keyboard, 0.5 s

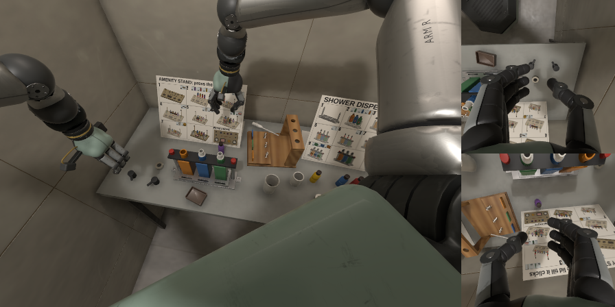R -18 445 514, -10 99 6, -98 -10 16, 37, tips 0 -27 144, 23 24 146, 0 27 146, -23 24 147. L -373 491 305, 0 100 1, -96 0 27, 30, tips 0 24 145, 23 -22 147, 0 -23 147, -23 -22 146. Base. Head -26 55. Camera 743, 0 82 57, 100 0 0

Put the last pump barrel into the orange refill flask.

R> d75 f44 w77 i8 q35 j2 x4 thumb 0 2 0 index 0 0 -1 middle 0 -2 0 ring 0 -1 0 L> x1
